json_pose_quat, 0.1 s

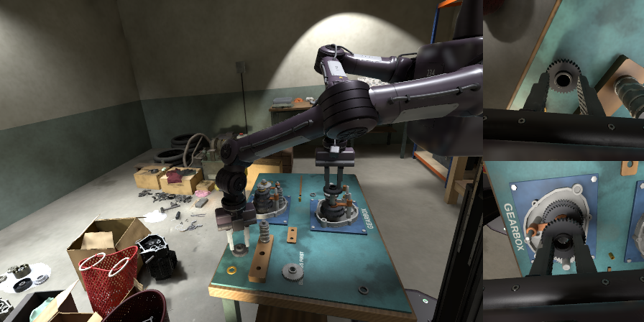R 364 34 133, 0 0 -100, 100 0 0, 24. L 639 230 29, 0 -1 -100, -90 -43 0, 36. Base. Camera 439 776 508, 27 -90 -35, -96 -25 -10
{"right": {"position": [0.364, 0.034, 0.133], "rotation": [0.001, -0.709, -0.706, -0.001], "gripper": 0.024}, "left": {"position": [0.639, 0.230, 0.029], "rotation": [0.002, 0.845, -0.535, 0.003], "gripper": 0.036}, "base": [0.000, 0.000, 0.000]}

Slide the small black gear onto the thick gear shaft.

{"right": {"position": [0.363, 0.034, 0.123], "gripper": 0.015}, "left": {"position": [0.640, 0.229, 0.023], "rotation": [0.001, 0.844, -0.536, 0.003]}}
